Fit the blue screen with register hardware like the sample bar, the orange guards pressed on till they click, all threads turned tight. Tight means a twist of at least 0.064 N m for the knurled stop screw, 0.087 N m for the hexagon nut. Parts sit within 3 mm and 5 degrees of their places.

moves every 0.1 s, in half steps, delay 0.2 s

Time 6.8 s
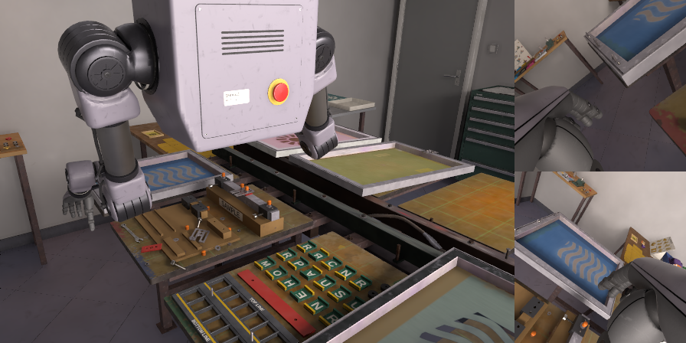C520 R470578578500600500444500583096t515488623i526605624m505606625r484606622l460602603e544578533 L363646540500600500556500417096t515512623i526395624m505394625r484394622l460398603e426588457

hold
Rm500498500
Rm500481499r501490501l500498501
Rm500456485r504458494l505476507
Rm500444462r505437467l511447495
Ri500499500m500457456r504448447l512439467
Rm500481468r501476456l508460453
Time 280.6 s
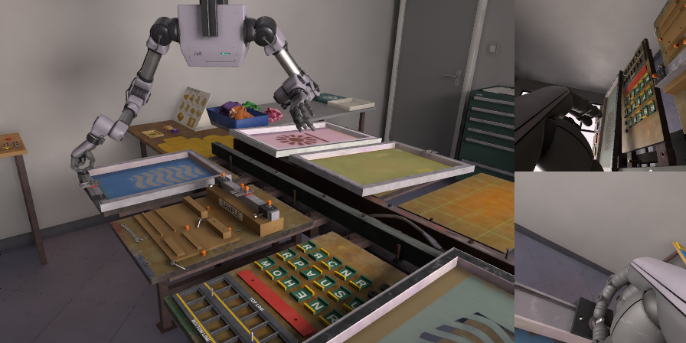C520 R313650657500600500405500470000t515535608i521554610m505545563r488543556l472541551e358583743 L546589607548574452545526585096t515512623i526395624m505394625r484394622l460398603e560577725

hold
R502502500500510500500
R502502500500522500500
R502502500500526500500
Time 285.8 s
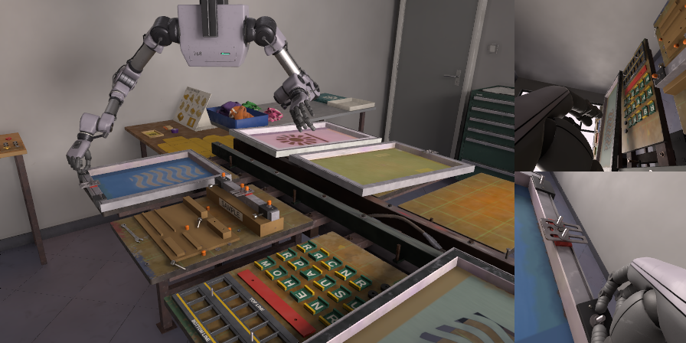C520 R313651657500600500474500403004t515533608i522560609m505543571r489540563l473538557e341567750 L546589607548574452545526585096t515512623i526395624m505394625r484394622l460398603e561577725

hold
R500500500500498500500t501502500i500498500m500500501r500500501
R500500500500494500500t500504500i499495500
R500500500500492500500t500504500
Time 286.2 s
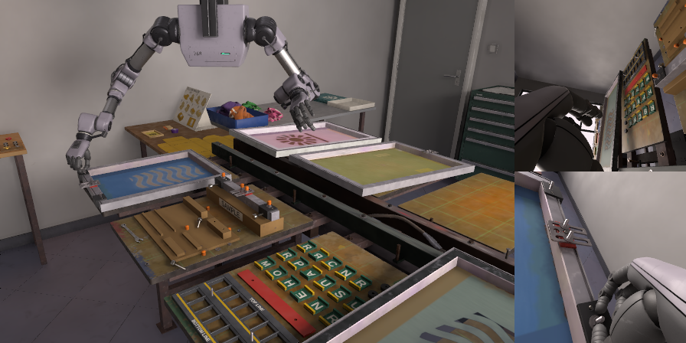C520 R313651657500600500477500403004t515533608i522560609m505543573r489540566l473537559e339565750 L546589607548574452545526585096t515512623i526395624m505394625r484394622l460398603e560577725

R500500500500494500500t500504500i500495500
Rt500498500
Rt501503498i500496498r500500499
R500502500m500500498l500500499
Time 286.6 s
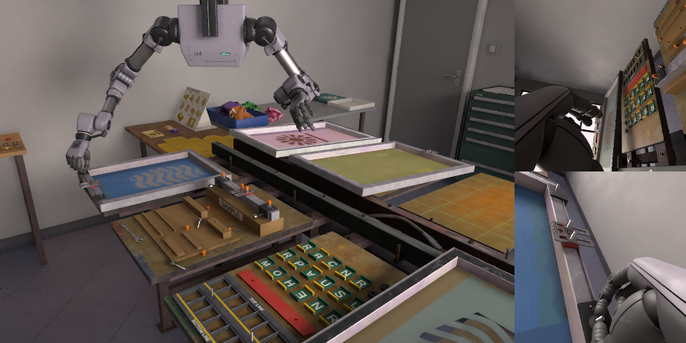C520 R313651657500600500481500402000t515535609i522556610m505543574r489540566l473537559e338564749 L546589607548574452545526585096t515512623i526395624m505394625r484394622l460398603e560577725

Rt501506498i500496498r500500498
Rm500500498l500501498
hold
R500502500500504500500m500500499r500500499
R500502500500516500500
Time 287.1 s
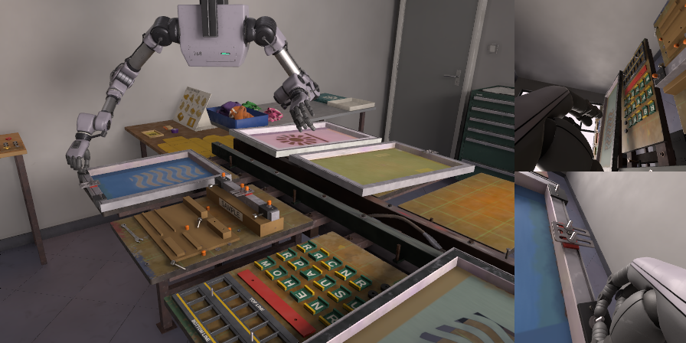C520 R313651656500600500481500402000t515535608i522555609m505543572r489540564l473538558e338564749 L546589607548574452545526585096t515512623i526395624m505394625r484394622l460398603e560577725

R500502500500528500500
R500502500500534500500
R500502500500532500500
hold
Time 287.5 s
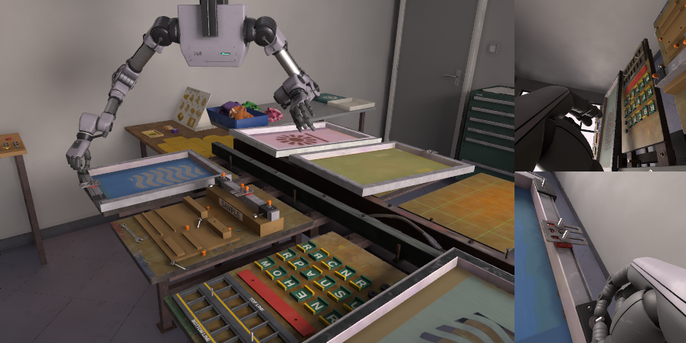C520 R313650657500600500469500405000t515535608i522555610m505543571r489540563l473538557e340566750 L546589607548574452545526585096t515512623i526395624m505394625r484394622l460398603e560577725

Rt502506497i500495497m500500499r500500499l500500499
hold
Rt502507497i500494496
R500502500500504500500
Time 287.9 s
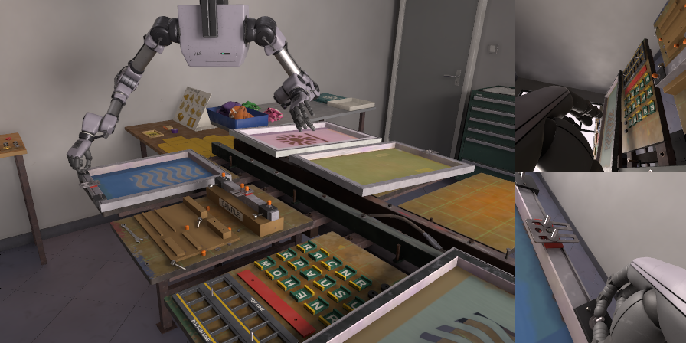C520 R313650657500600500459500409000t515535608i522555609m505543571r489540563l473538557e343568750 L546589607548574452545526585096t515512623i526395624m505394625r484394622l460398603e560577725

R500502500500514500500t502509497i499493496m500500499r500501499
R502502500500522500500
R502502500500528500500t502510496i499491495m500500499l500500499
R500502500500528500500
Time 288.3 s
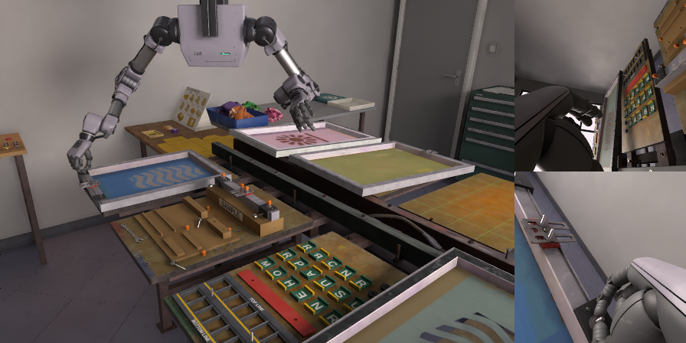C520 R313651657500600500453500412000t515536608i522555609m505543570r489541562l473538556e343569750 L546589607548574452545526585096t515512623i526395624m505394625r484394622l460398603e560577725

R500502500500528500500t503511495i499490494m500500499r500500499
R500502500500528500500
R502502500500528500500t503513494i499489493l500500499
R502502500500524500500
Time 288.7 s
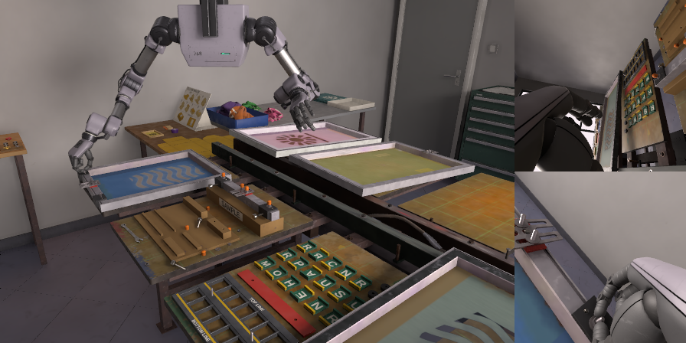C520 R313650657500600500437500422000t514536608i522555610m505543569r488541561l473538555e347572750 L546589607548574452545526585096t515512623i526395624m505394625r484394622l460398603e560577725

R500502500498514500500t503514493i499488492m500500499r500500499
Ri499487491
R500502500500502500500t504515492i499486491
hold
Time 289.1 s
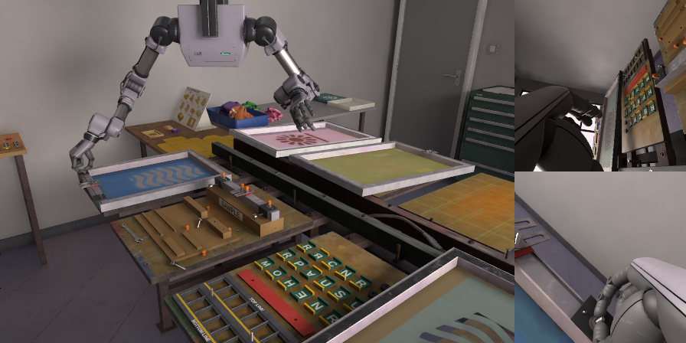C520 R313650657500600499427500431000t514536609i522555610m505543568r488541560l473538555e350575749 L546589607548574452545526585096t515512623i526395624m505394625r484394622l460398603e560577725

Rt504516491i499485489m500501499l500501499
R500502500500502500500
R500502500500512500500t505517490i499484488r500501499
R500502500500522500500
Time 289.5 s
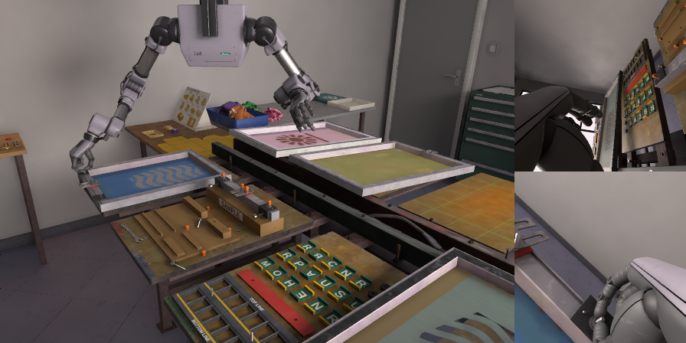C520 R313650657500600500427500432000t514536609i522555610m505544567r488541560l473539554e350575749 L546589607548574452545526585096t515512623i526395624m505394625r484394622l460398603e560577725

R502502500500528500500t505519489i499483487m500500499
R502502500500528500500
R502502500500528500500
R500502500500528500500t505520488i499481486m500500499r500500499l500500499
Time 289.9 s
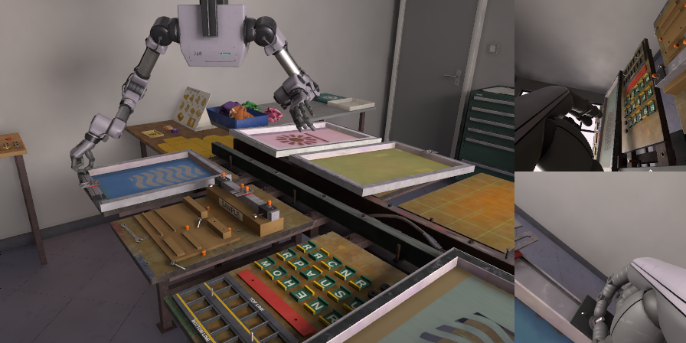C520 R313650657500600500418500443000t515536608i522555610m505544566r488542559l473539554e352577748 L546589607548574452545526585096t515512623i526395624m505394625r484394622l460398603e560577725

R500502500500528500500
R500502498500524500500t505522487i498481485m500500499
hold
Rt506523486i499480484m500500499r500500499l500501499
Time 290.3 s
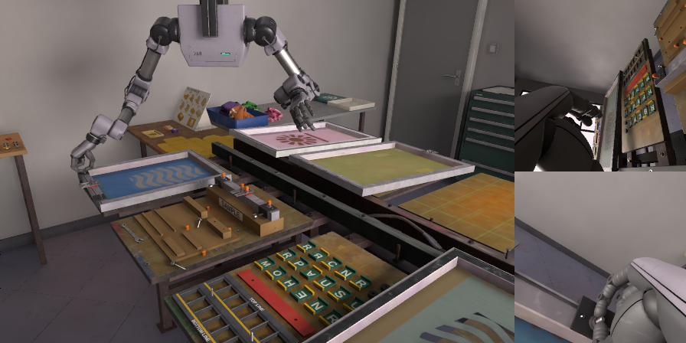C520 R313650657500600500408500460000t514536608i522555610m505544565r488542558l472539553e356581745 L546589607548574452545526585096t515512623i526395624m505394625r484394622l460398603e560577725

R500502500500502500500
Rt506524485i498479483
hold
R500502498500504500500t507525484i499478482m500500499r500501499
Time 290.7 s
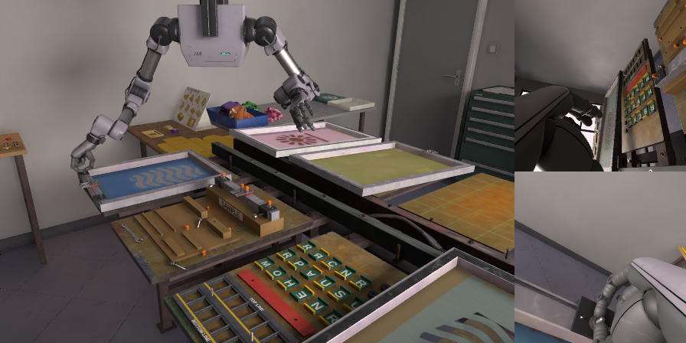C520 R313650657501600500407500464000t514536608i522555610m505544564r488542557l472540552e357582744 L546589607548574452545526585096t515512623i526395624m505394625r484394622l460398603e560577725

R500502500500512500500i498477481
R500502500500520500500t507526483i498477480l500500499
R500502500500526502500
R500502500500528500500
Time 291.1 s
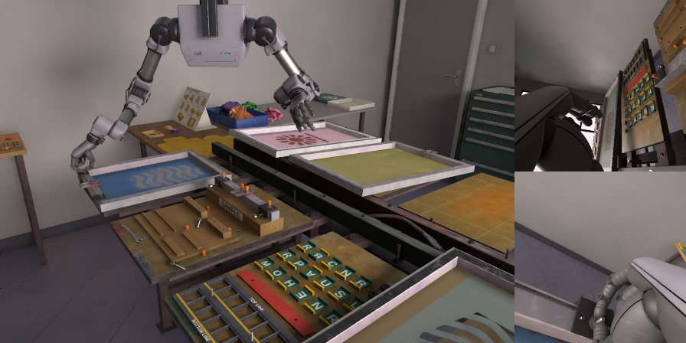C520 R313650657501600500405501469000t514536609i522555610m505544564r488543556l472540552e357582743 L546589607548574452545526585096t515512623i526395624m505394625r484394622l460398603e560577725

R500502500500526500500
R500502500500526500500
R500502500500526500500
R500502500500524500500
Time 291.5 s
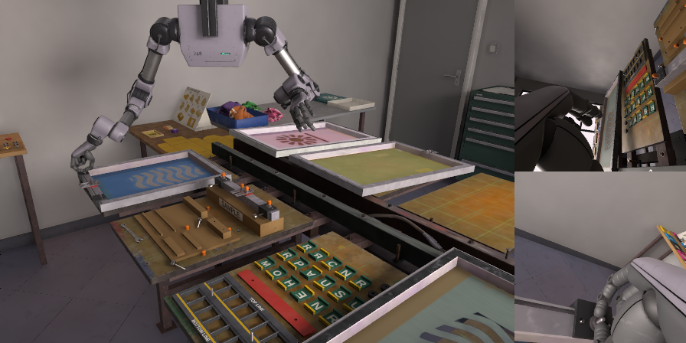C520 R313650657500600499401500486000t513536609i522555610m505544563r488543556l472540551e360585739 L546589607548574452545526585096t515512623i526395624m505394625r484394622l460398603e560577725

hold
hold
R500502500500512500500
R500502500502522500500
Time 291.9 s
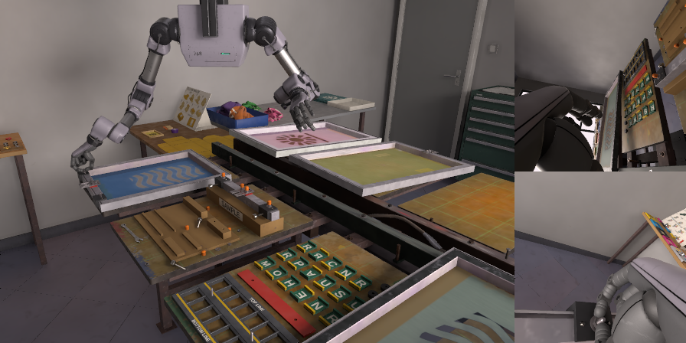C520 R313650657501600499400500499000t512536609i522555610m505544563r488543556l472540551e362587735 L546589607548574452545526585096t515512623i526395624m505394625r484394622l460398603e560577725

R500502500502526500500
R500502500500524502500t511526482m500501499
R500502500500516502500
hold
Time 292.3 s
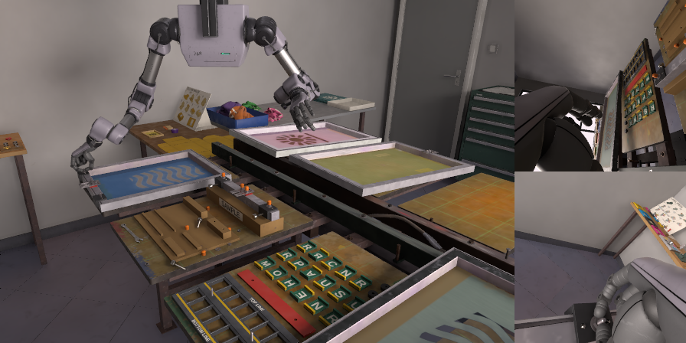C520 R313650657501600500401501513000t511536608i522555610m505544563r488543556l472540551e363588732 L546589607548574452545526585096t515512623i526395624m505394625r484394622l460398603e560577725

R500502502500502500500
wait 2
Rt510520487i499481485
Rt503507497i499493496
Rt500499500i500501500
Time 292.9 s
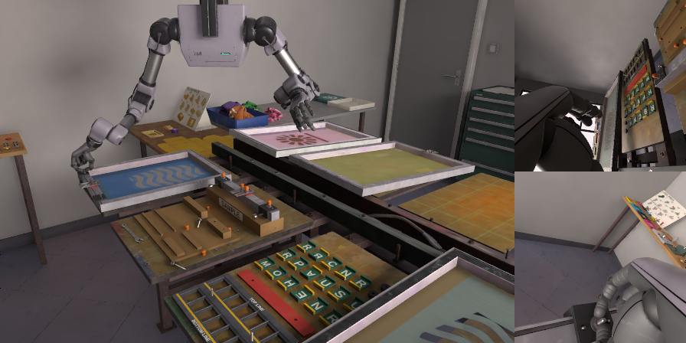C520 R313650657500600500402500518000t511536608i522555610m505545563r488543556l472540551e364588730 L546589607548574452545526585096t515512623i526395624m505394625r484394622l460398603e560577725

hold
Rt500498500
R500502500i500502500
Rt500496500i500504500
Rt502494500i501507500m500499503r500499503l500499502
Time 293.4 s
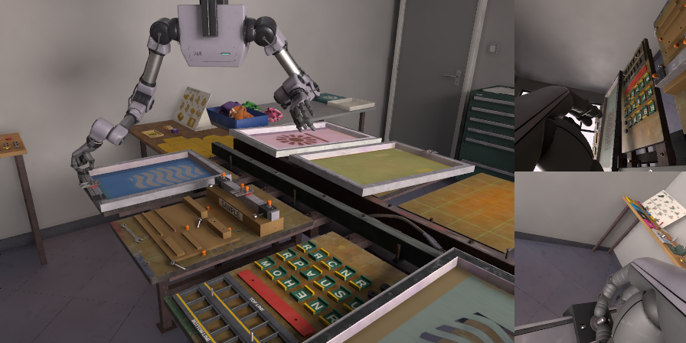C520 R313651657500600500402500518000t511536608i522556610m505545563r488543556l472540551e364589730 L546589607548574452545526585096t515512623i526395624m505394625r484394622l460398603e560577725

Rt504492500i501507500m500498507r500498506l501498505
Rt504496500m500498507r500497507l501497506
Rm500499507r500498506l500499505
Rm500500505r500499504l500500504
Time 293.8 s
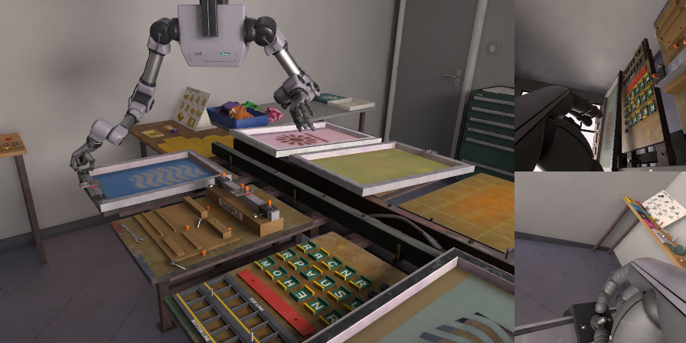C520 R313651657500600500402500518008t512530608i522562610m505544565r488542559l473539553e364589730 L546589607548574452545526585096t515512623i526395624m505394625r484394622l460398603e560577725

hold
Rm500500502
R500496500m500500501r500500501
R500480500
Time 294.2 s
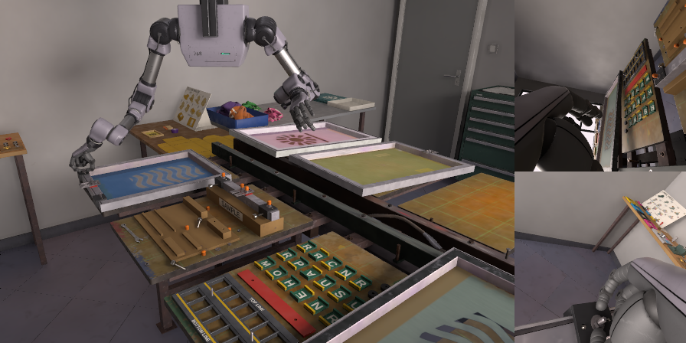C520 R313651657500600500402500518010t515528608i522564610m505543573r489540565l473538559e364589730 L546589607548574452545526585096t515512623i526395624m505394625r484394622l460398603e560577725

R500464500
R498458500
R500464500
R500476500
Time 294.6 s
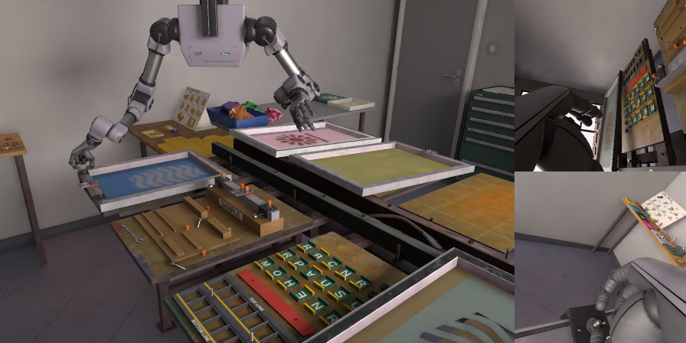C520 R313647657500600500402500518010t515528608i522564610m505543574r489540566l473538559e363588731 L546589607548574452545526585096t515512623i526395624m505394625r484394622l460398603e560577725

hold
hold
hold
B501501501
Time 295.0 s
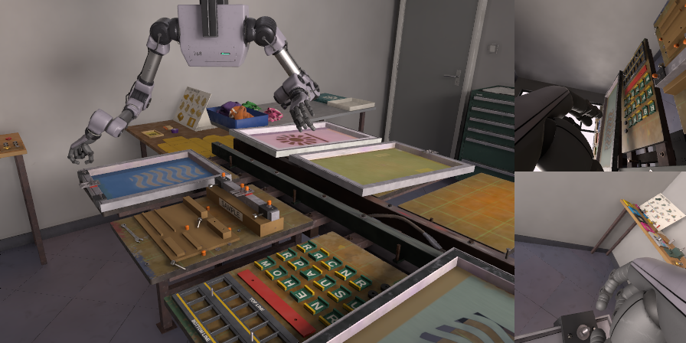C520 R313642657500600500402500518010t515528608i522564610m505543574r489540566l473538559e360586732 L546589607548574452545526585096t515512623i526395624m505394625r484394622l460398603e560577725

B505505503
B511512506
B517519509
B522524512
B528530515
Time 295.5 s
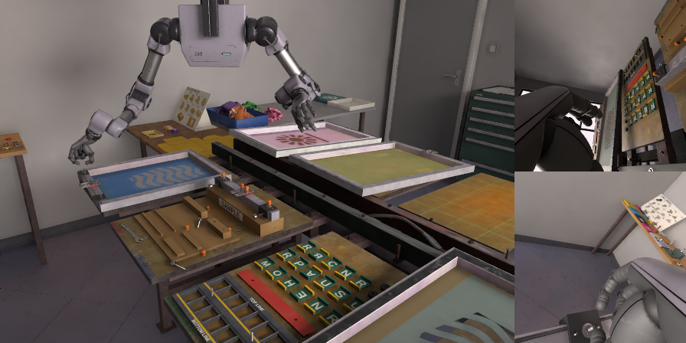C520 R315642654500600500401500517010t515528608i522564610m505543574r489540566l473538559e362586729 L549589606548574453545526586096t515512623i526395624m505394625r484394622l460398603e562577723

B533536518
B536540520
B540545523
B543547524
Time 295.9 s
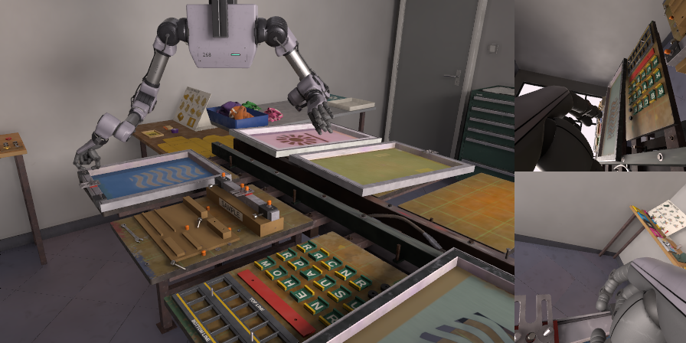C520 R329642637500600500401500513010t515528608i522564610m505543574r489540566l473538559e373586714 L564589598550574455541526587096t515512623i526395624m505394625r484394622l460398603e573577716

B546551526
B548553527
B549555528
B549555528
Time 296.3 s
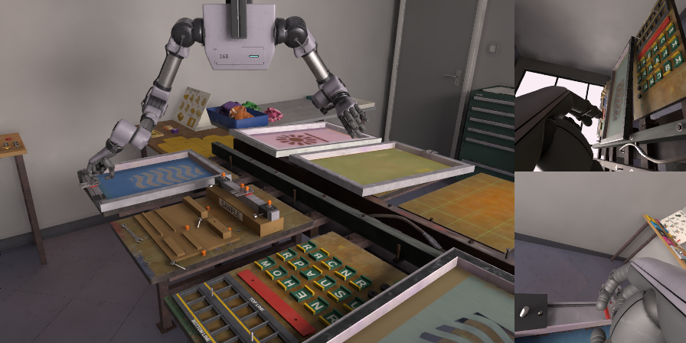C520 R353642609500600500400500506010t515528608i522564610m505543574r489540566l473538559e391586689 L590589586553574458535526590096t515512623i526395624m505394625r484394622l460398603e591577705

B550556528
B549554528
B548554528
B546552526
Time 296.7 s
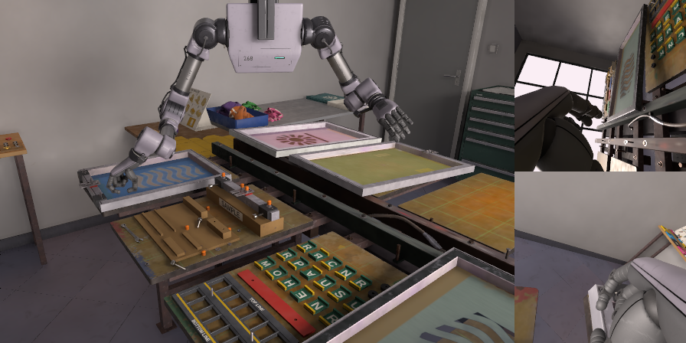C520 R384642578500600500400500498010t515528608i522564610m505543574r489540566l473538559e415586661 L622589575557574463528526593096t515512623i526395624m505394625r484394622l460398603e613577693

B544549524
B540544522
B537540521
B532536519
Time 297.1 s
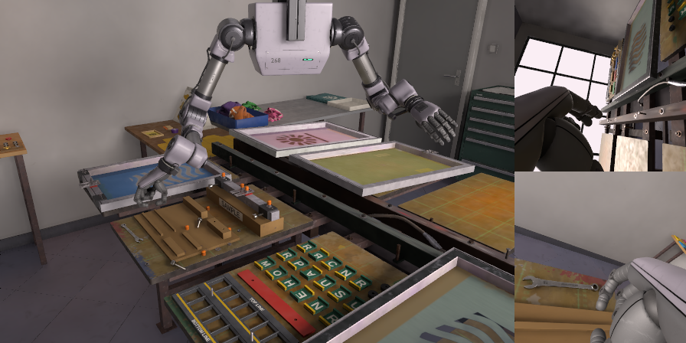C520 R415642552500600500400500491010t515528608i522564610m505543574r489540566l473538559e440587637 L653589567559574467521526594096t515512623i526395624m505394625r484394622l460398603e634577684

B527530516
B522525512
B518519509
B512513506
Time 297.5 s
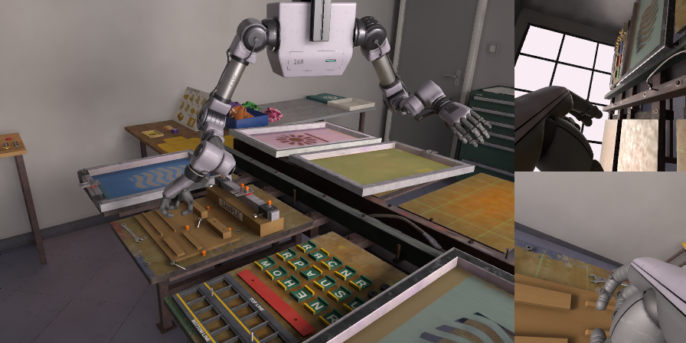C520 R438642535500600500401500485010t515528608i522564610m505543574r489540566l473538559e458587621 L675589563561574470515526595096t515512623i526395624m505394625r484394622l460398603e650577679

B506506504
hold
hold
hold
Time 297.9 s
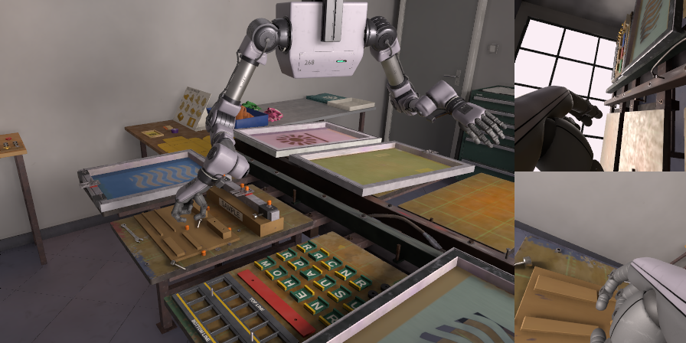C520 R447642529500600500401500483010t515528608i522564610m505543574r489540566l473538559e466587616 L683589562561574472513526596096t515512623i526395624m505394625r484394622l460398603e656577677

hold
R509502485500494500500
R519506468500488500500
R531510447500480500500
